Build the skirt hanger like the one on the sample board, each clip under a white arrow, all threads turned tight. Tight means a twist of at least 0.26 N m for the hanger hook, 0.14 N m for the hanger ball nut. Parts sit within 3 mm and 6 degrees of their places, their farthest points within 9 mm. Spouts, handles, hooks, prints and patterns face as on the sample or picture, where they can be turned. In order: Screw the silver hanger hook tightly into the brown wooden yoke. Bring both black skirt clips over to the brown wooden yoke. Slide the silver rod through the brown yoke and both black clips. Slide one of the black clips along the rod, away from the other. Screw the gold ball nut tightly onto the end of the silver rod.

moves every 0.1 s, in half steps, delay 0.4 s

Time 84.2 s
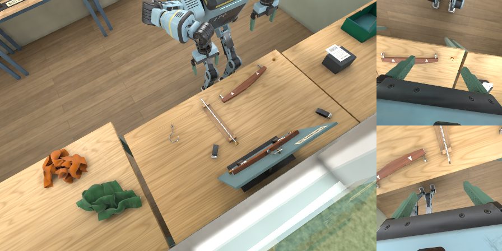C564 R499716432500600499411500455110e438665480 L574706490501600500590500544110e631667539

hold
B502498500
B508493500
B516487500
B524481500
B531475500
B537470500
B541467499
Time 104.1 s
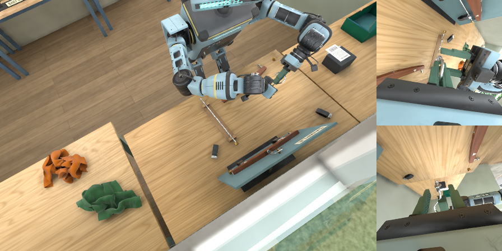C564 R572715396557571541441500581050e473700400 L576711400440567456446426460004e639713484

hold
hold
hold
hold
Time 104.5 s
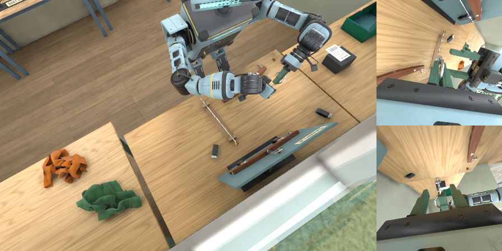C564 R569711393557571541441500581050e472698400 L576711400440567456446426460004e639713484

R499506506497500504514 L506498503505494505500
R496512512495500505500 L513498506513484510500e509490509
R493522521493500507500 L523496511526472518500
R488532531490498511500 L532492517537460525500
R484542538488498516500 L541492522546448533500
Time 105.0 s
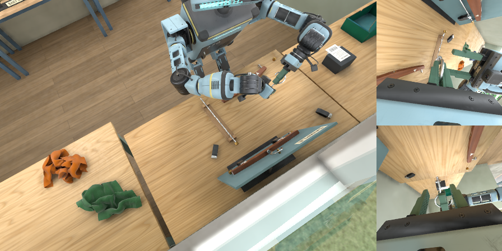C564 R569711393557571541441500581050e472698400 L576711400440567456446426460004e639713485

R484546542487500518500 L547490523553440538500
R481548546487500518500e488488500 L549490525557438540500e523488536
R480548544485498518500 L549490525557438540500e525484540
R482548544485498518500 L549490525557436540500
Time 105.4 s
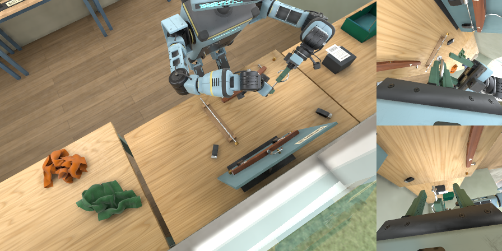C564 R567717398551578537440501580064e469697400 L581710403440567456470431434004e642711489

R481548546487498518500 L549492525557436540500
R481546546487498518500 L549488523557436542500
R481546546485498518500 L549490525557436542500
R482546544485498518500 L549490525557436540500e517482539
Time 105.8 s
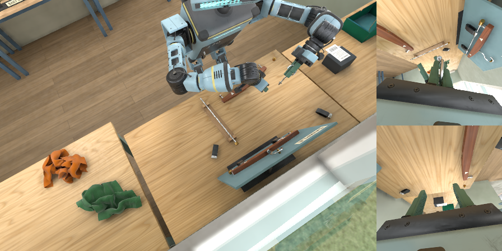C564 R563727408540587528440501580064e467696400 L592708408440567456524464410004e647708497

R482546544485498520500 L549490525559436541500e515482538
R482546544487498520500 L549490523557436540500e512486532
R482546544487498518500 L549492523557438540500e511484534
R482546544487498518500 L549492525557438542500
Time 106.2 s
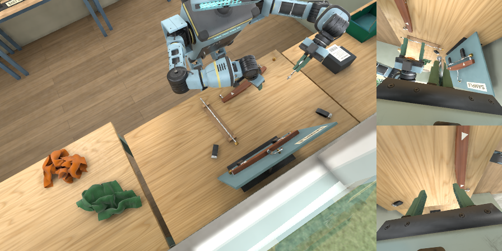C564 R559737418527594519439502579064e469694401 L602706413440567456568514428004e651706505

R480546544485498518500 L547490525557438540500
R484538540488498516500 L543490522549444535500
R485534534490498515500e533490509 L536494517542452530500
R489524523492500511500 L525494512531466523500
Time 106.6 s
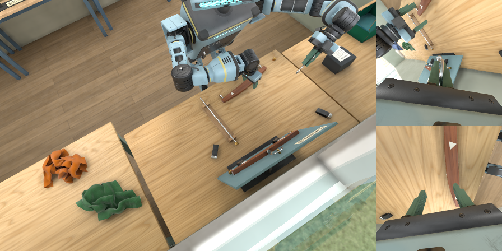C564 R555747427513599510438501578064e475692402 L613704419440567456579558480004e653702512

R494514515495500505500 L515496508520478515500
R497508508
R500502502500500502500
L500500500500500500500
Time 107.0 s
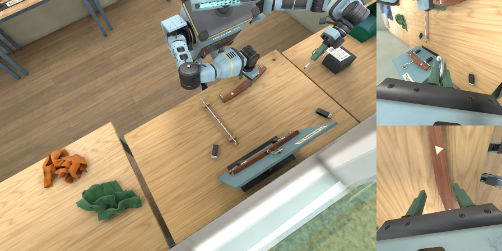C564 R552755435502600501437501577064e482691404 L621702423440567456560574531004e655700516

hold
R500500500500500500495
R498506498
R498514498
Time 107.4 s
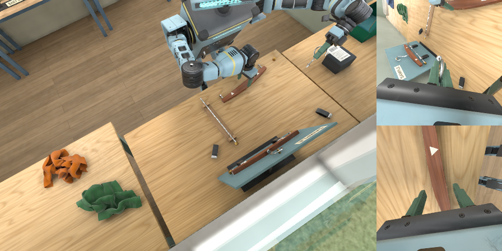C564 R551757436499600499437500578064e483691404 L622702424440567456554574539004e655700517

R496526497
R497536495
R497542495
R499542496500502498500
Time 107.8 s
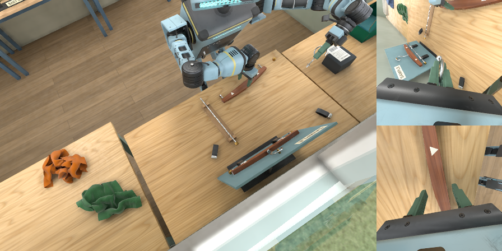C564 R551757436499600499437500578059e483692404 L623702424440567456554574539004e655700517

R498536498
R498526500
R500516500
R500508500
